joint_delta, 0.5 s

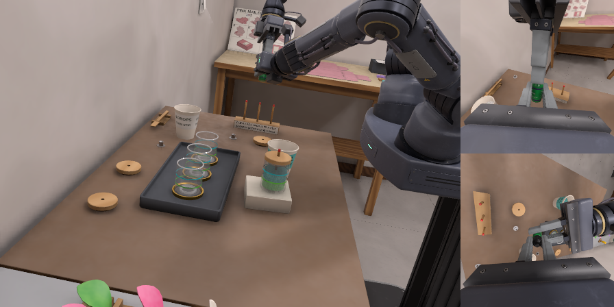R joints -40 38 -45 89 38 67 153, 500 -65 242, 0 48 -88, -21 86 47, 18. L joints 26 51 51 112 47 0 -128, 502 -53 210, 38 -82 -44, -93 -33 -18, 19. Torso joints 556. Base. Camera 485 1176 462, 6 -92 -39, -99 -12 12

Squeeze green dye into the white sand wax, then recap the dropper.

R500497497498498503505492 L507506505501497493498524
